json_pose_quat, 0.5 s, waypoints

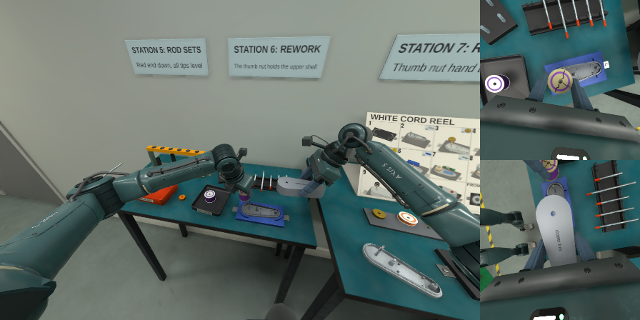R 542 -96 171, -1 44 -90, 100 2 0, 52. L 540 95 112, 38 -19 -90, -44 -90 1, 43. Base. Camera 116 19 530, 82 18 -55, 21 -98 0
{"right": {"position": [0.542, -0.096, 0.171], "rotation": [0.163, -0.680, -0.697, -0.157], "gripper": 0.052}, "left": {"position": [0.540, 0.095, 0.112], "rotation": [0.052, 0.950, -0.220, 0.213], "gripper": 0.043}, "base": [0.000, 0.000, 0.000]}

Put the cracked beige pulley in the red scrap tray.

{"right": {"position": [0.542, -0.095, 0.171], "gripper": 0.050}, "left": {"position": [0.546, 0.219, 0.119], "rotation": [0.016, 0.988, 0.045, 0.147], "gripper": 0.034}}
